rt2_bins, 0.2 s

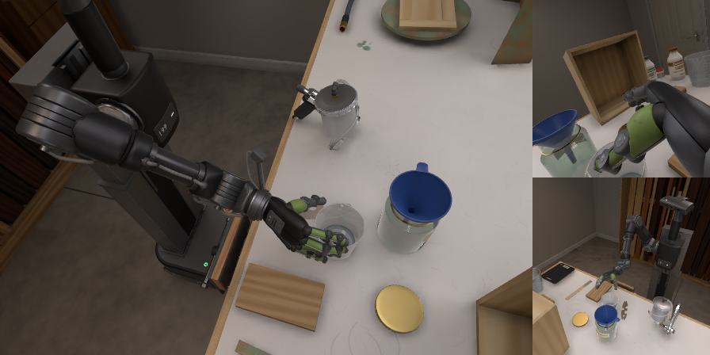R 605 -211 1080, 80 44 -41, 54 -82 17, 83, tips 16 -6 111, 25 102 109, 7 105 112, -11 102 110, -30 100 89. Camera 635 -498 1678, -25 50 -83, 95 29 -12

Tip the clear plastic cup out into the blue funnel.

0 99 127 106 146 124 126 1 128 125 127 128 132 125 128 132 126 128 133 124 128 129 127
